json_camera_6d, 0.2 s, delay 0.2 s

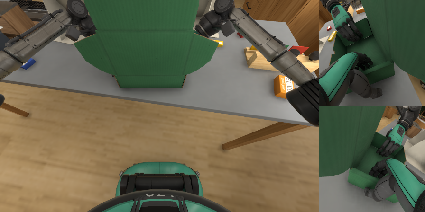R 76 -143 478, -6 68 73, -100 -3 -5, 38, tips 15 22 123, 21 72 125, 4 78 125, -12 79 121, -28 74 109. L -141 -132 491, -1 69 72, -100 4 -5, 73, tips 15 -3 124, 21 -91 125, 4 -91 125, -13 -91 121, -28 -92 108. Base. Head 0 47. Camera 395, 0 -47 -88
{"right": {"position": [0.076, -0.143, 0.478], "rotation": [0.014, 0.732, -0.681, -0.998, -0.028, -0.051], "gripper": 0.038, "thumb": [0.015, 0.022, 0.123], "index": [0.021, 0.072, 0.125], "middle": [0.004, 0.078, 0.125], "ring": [-0.012, 0.079, 0.121], "little": [-0.028, 0.074, 0.109]}, "left": {"position": [-0.141, -0.132, 0.491], "rotation": [0.062, 0.723, -0.688, -0.998, 0.038, -0.050], "gripper": 0.073, "thumb": [0.015, -0.003, 0.124], "index": [0.021, -0.091, 0.125], "middle": [0.004, -0.091, 0.125], "ring": [-0.013, -0.091, 0.121], "little": [-0.028, -0.092, 0.108]}, "base": [0.000, 0.000, 0.000], "head": [0.001, 0.819]}

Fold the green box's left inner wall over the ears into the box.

{"right": {"position": [0.082, -0.141, 0.488], "rotation": [0.015, 0.730, -0.683, -0.998, -0.027, -0.050], "gripper": 0.030, "thumb": [0.015, 0.026, 0.123], "index": [0.021, 0.067, 0.125], "middle": [0.004, 0.075, 0.125], "ring": [-0.012, 0.078, 0.121], "little": [-0.028, 0.071, 0.109]}, "left": {"position": [-0.144, -0.122, 0.506], "rotation": [0.073, 0.696, -0.714, -0.996, 0.011, -0.092], "gripper": 0.073, "thumb": [0.015, -0.002, 0.124], "index": [0.021, -0.091, 0.125], "middle": [0.004, -0.091, 0.125], "ring": [-0.018, -0.096, 0.123], "little": [-0.028, -0.092, 0.108]}, "base": [0.000, 0.000, 0.000], "head": [0.003, 0.818]}
